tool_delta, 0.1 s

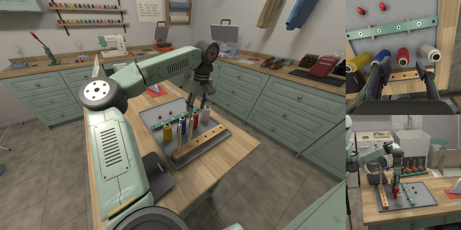R 114 335 456, -1 100 0, 91 1 41, 62. Base. Head -24 40. Camera 1356, 0 64 77, 100 0 0

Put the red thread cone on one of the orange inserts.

R500499508500500500500 B500500500 E501500
